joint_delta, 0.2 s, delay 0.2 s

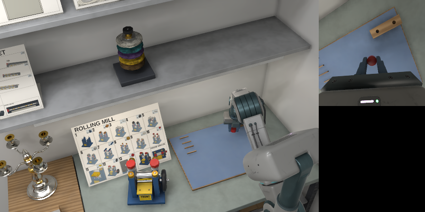R joints -3 46 -21 93 23 36 -6, 638 -127 79, 15 -6 -99, -40 -92 0, 27. Torso joints 580. Base. Camera -442 553 1417, 71 -20 -68, -33 -94 -6

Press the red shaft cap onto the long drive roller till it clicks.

R438513485482563724748473 B500500500
